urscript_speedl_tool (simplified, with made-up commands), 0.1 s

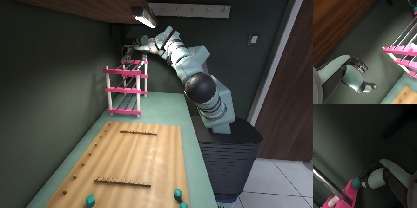R -260 160 1260, -37 93 2, -93 -37 5, 1, tips 13 34 104, 18 46 105, 3 48 105. L -103 126 712, -42 90 10, 88 43 -21, 40, tips 13 -11 105, 17 -64 105, 4 -65 106. Base. Camera 512, 2 42 91, 100 -4 0

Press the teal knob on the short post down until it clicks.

right: speedl(in_tool([0.000, 0.000, 0.022, 0.00, 0.00, 0.00]), a=5)
right: rq_move(255)
right: set_thumb([0.005, 0.030, -0.014])
right: set_index([-0.005, -0.021, -0.011])
right: set_middle([0.000, -0.010, -0.005])
left: speedl(in_tool([0.000, 0.000, 0.000, 0.00, 0.00, 0.00]), a=5)
left: rq_move(127)
left: set_thumb([0.000, 0.000, 0.000])
left: set_index([0.000, 0.000, 0.000])
left: set_middle([0.000, 0.000, 0.000])
set_base([0.000, 0.000, 0.00])
